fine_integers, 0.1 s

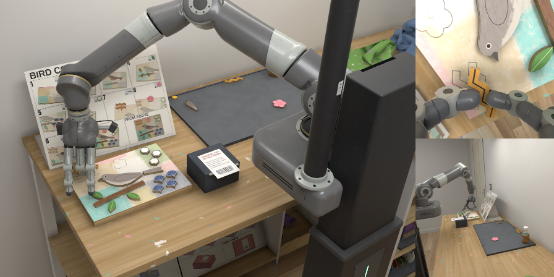R 514 475 55, -9 5 -100, -83 55 10, 6, tips 0 -17 158, 30 100 174, 0 12 160, -30 100 174. Base. Camera -720 960 1136, 64 -48 -60, -58 -81 3
51370,47473,5513,14552,-27183,-1271,571,0,-1737,15798,3034,10038,17402,0,1164,15998,-3034,9999,17363,0,0,0

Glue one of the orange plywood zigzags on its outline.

51393,47497,4460,15209,-26887,-1230,0,0,-1503,15651,3034,10005,17419,0,757,15810,-3034,10004,17357,21,-1,-2
